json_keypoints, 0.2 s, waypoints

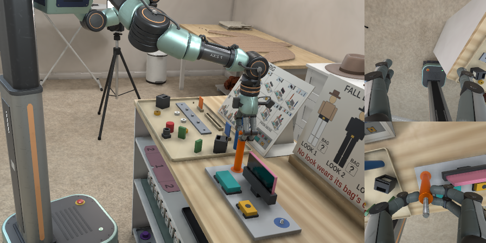R 362 -686 132, 0 0 -100, -44 -90 0, 17, tips 0 -17 129, 12 17 131, -12 16 130. L 567 183 218, 0 0 -100, 0 -100 0, 126, tips 0 75 145, 12 -74 147, -12 -74 147. Base. Camera -452 -1385 643, 57 71 -41, 80 -60 8
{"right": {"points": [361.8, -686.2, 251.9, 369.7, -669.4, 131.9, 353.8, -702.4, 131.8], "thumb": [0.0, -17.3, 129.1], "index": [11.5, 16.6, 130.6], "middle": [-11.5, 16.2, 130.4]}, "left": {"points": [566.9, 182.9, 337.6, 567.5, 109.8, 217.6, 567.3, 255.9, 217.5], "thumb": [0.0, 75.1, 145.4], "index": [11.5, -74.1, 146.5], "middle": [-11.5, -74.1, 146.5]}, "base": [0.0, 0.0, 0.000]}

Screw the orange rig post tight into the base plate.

{"right": {"points": [361.6, -687.0, 252.2, 371.6, -679.7, 132.4, 353.7, -692.8, 132.1], "thumb": [0.0, -5.8, 121.4], "index": [11.5, 4.1, 124.4], "middle": [-11.5, 4.6, 124.3]}, "left": {"points": [566.7, 183.1, 337.7, 567.3, 109.9, 217.8, 567.1, 256.0, 217.7]}, "base": [0.0, 0.2, 0.001]}
